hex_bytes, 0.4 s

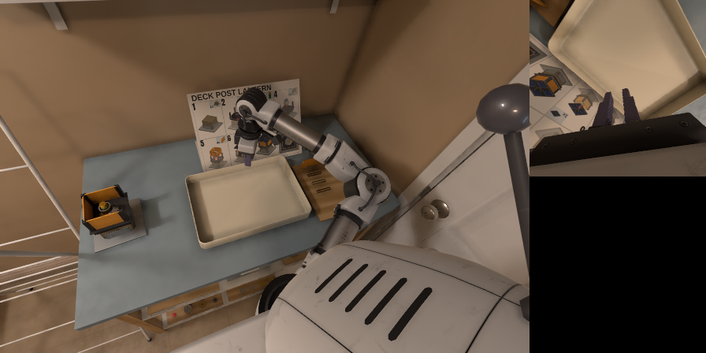R 1 631 537, 0 100 0, -17 0 -98, 18. Base. Camera 789, 7 80 60, 100 -9 0

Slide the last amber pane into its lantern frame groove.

C025858797F38055ADD6A800800800
